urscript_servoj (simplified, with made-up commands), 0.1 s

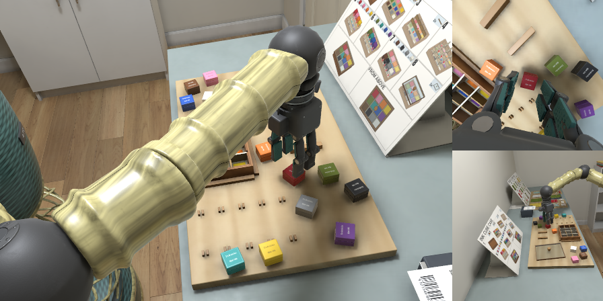R joints 127 54 57 100 111 85 19, 738 -345 86, -1 1 -100, 35 -94 -1, 46. Torso joints 444. Camera 499 -866 691, 15 69 -71, 95 -30 -10
servoj([2.2089, 0.9381, 0.9926, 1.7523, 1.9303, 1.4777, 0.3330])
rq_move(150)
set_torso([0.444])

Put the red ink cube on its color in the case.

servoj([2.2009, 0.9388, 0.9910, 1.7521, 1.9170, 1.4676, 0.3001])
